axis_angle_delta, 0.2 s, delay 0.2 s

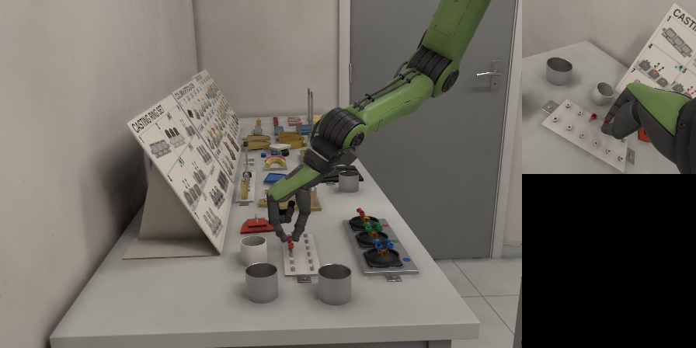R 417 -379 35, 4 5 -100, 78 -63 0, 0, tips 15 37 124, 16 58 125, 6 44 72, -10 40 64. Base. Camera 985 229 406, -61 -74 -28, -76 65 -4

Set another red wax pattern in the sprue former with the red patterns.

position: -2.4 0.9 3.7; rotation: -0.46 -0.03 0.89 9.8; thumb: 0.1 0.8 -0.2; index: 0.1 -0.8 -0.2; middle: 0.0 0.0 -0.4; ring: 0.0 0.0 -0.3
base: 0.0 0.0 0.0
